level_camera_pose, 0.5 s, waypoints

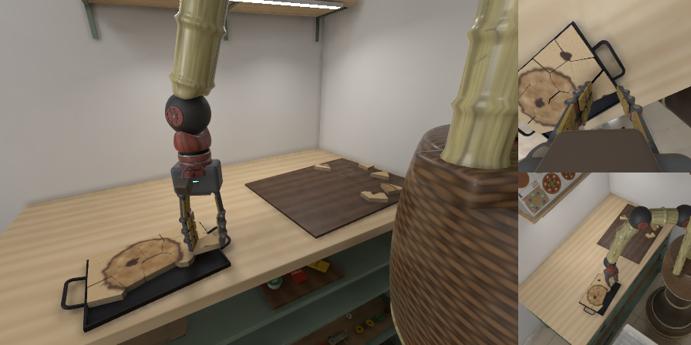R -133 333 464, 0 100 0, 100 0 0, 52. Base. Camera 385, -2 36 93, 100 5 0
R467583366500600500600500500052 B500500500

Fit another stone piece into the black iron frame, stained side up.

R466586366500600500600500500046
